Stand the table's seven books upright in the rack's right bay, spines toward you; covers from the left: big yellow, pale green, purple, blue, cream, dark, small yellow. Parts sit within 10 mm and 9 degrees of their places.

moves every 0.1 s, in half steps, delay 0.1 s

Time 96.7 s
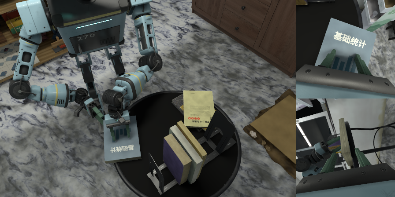C554 R437771418567500426500600500058e334732444 L460762390507590457402497478060e498727477

R533500465 L520452563488492524500
R531500466 L523472577485490528500
R526500470 L523480583484490530500
R522500474502500499460e523496486 L522480584482492531500
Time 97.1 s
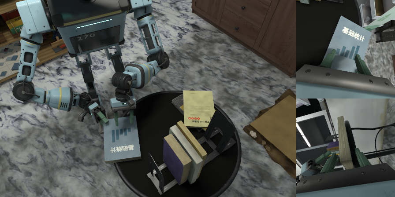C554 R444771410567500426500600500058e340733441 L465753406493585448407475473060e510737492

R515500483502500499460 L522480586484490530500
R505500496501500502460 L522480584484490530500
R500500500501500502465 L522480584482490531500e533530616
R498500501 L523478583484490530500e528522620
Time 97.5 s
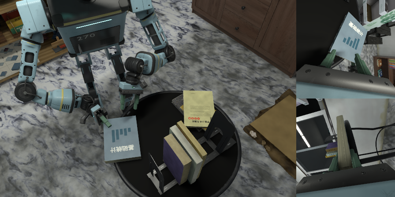C554 R446771408567500426500600500029e342732440 L470748425479574436418451471060e519745516

L522478580484492530500e528512620
L522480573485492528500e525502618
L519484553489494522500
L513488527491496515500
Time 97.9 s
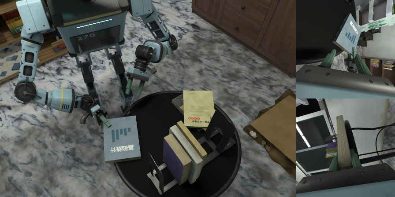C554 R446771408567500426500600500029e342732440 L475744440469561427431433473060e524746540

L506496510495496509500
L503500503
hold
hold
hold
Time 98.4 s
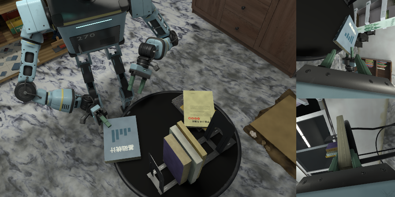C554 R446771408567500426500600500029e342732440 L476743441468558425434430473060e524745544

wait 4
R501478502500498500500 L498500501498500505500
R501458502500494500500 L496500502495498509500
R506452500497484497500 L495500504494496511500
R507460497493474494500 L493498505493496514500
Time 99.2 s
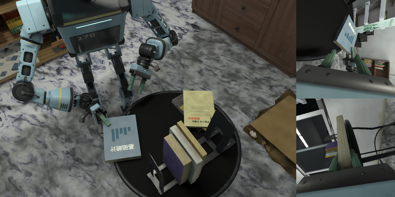C554 R446766409570504429497600503029e338728438 L475743442467555424437426474060e523746547

R506468500496468495500 L492498508492494516500
R506470500496466495500e479458476 L492500508490494517500
R507466501495466493500e484460476 L492500508489494520500
R506466500495466493500e487462479 L494500507489494520500
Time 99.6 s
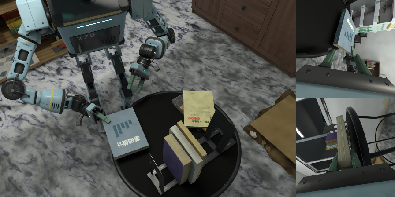C554 R447760409586503450497600502029e332718432 L474743443464545419448417477060e520746556

R506468500497466493500e492464480 L492498508489494520500
R505470502498466494500e500462478 L492498508489494520500
R505470502498466494500e506458474 L492500508489492520500
R505468502499466492500e516454470 L494500507489492520500
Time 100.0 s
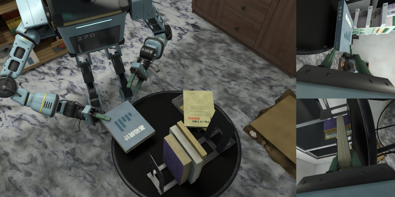C554 R448755410597503476497600501029e331708427 L472743444462532413463409483060e514746564

R503470503499466492500e524452469 L494500507491494519500
R504468505500466494500e530450468 L492498508489494520500
R504470505500466494500 L492498508489494520500
R502470506501466493500 L493498509489494520500
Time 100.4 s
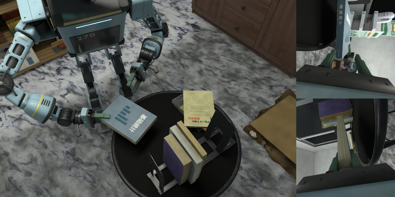C554 R448750410600504503496600500029e337695419 L471743446463519409478403489060e510746570

R502470506501466493500 L495498509491494519500
R502468504501466493500 L494500507491494519500
R502468504501466493500 L494500507492496516500
R500472504501468493500 L496500506492496512500
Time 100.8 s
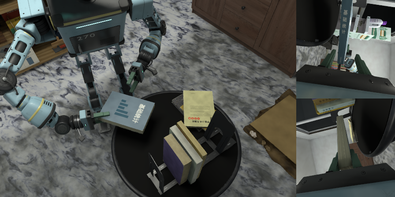C554 R448745410595504530496600499029e347686415 L470742448465507406492400496060e508745574

R500478504503476492500 L498500505494496511500
R499482503503484492500 L497498503495498509500
R501488502504492494500 L498500501498498505500
R503490501502496495500 L500500500
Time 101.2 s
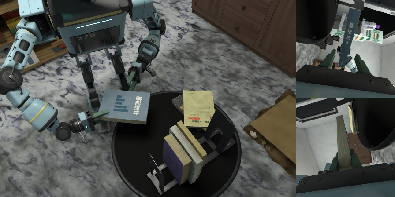C554 R447742411589503546497600499029e352684414 L469742448467500406499400500060e507745575

R500494500503500492500
R500494500505500491500
R501496502505500491500
R501494502
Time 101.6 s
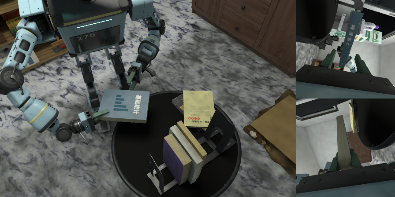C554 R448741411588502547498600499029e353685414 L469742448468500405500400500060e507745575

hold
R500494500504500494500
hold
L497498493498500501500
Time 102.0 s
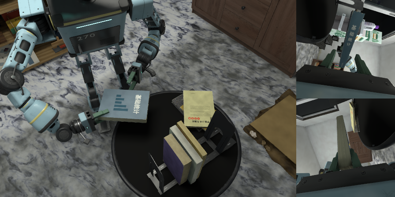C554 R448741411588501547499600500029e353686414 L469742448468500405500400500060e507745575

L495494476
L492494464
L489496457
L485498454
